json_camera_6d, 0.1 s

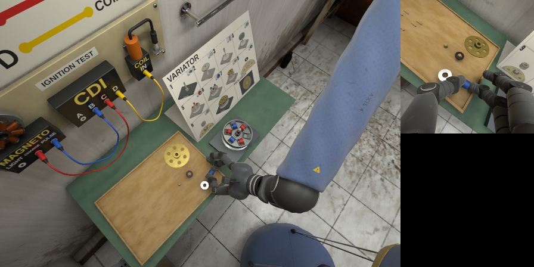R 40 139 716, -62 -4 78, 22 -97 13, 21, tips 0 -15 176, 15 44 180, -15 14 176. Base. Camera 750, 4 -39 -92
{"arm": {"position": [0.040, 0.139, 0.716], "rotation": [-0.751, -0.251, -0.610, 0.220, -0.967, 0.127], "gripper": 0.021, "thumb": [0.000, -0.015, 0.176], "index": [0.015, 0.044, 0.180], "middle": [-0.015, 0.014, 0.176]}, "base": [0.000, 0.000, 0.000]}

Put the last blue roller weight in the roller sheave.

{"arm": {"position": [0.040, 0.134, 0.708], "rotation": [-0.751, -0.251, -0.610, 0.220, -0.967, 0.127], "gripper": 0.006, "thumb": [0.000, -0.006, 0.173], "index": [0.015, 0.045, 0.179], "middle": [-0.015, 0.004, 0.172]}, "base": [0.000, 0.000, 0.000]}
